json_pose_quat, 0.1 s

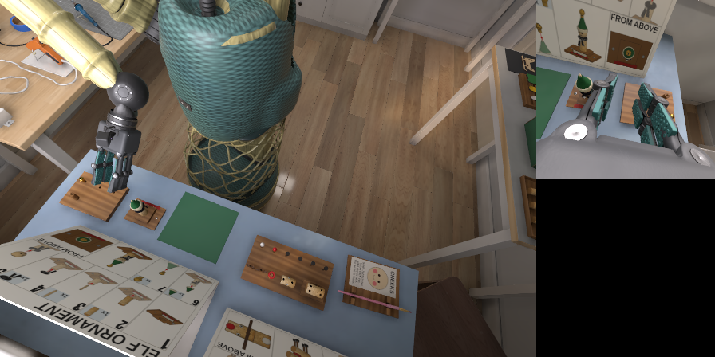R 532 114 119, 71 22 -67, 29 -96 -1, 37. Base. Camera 521 574 734, -39 -24 -89, -65 76 8
{"arm": {"position": [0.532, 0.114, 0.119], "rotation": [0.064, -0.904, -0.131, -0.402], "gripper": 0.037}, "base": [0.000, 0.000, 0.000]}

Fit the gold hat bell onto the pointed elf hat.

{"arm": {"position": [0.551, 0.066, 0.106], "rotation": [0.052, -0.913, -0.108, -0.391], "gripper": 0.034}}
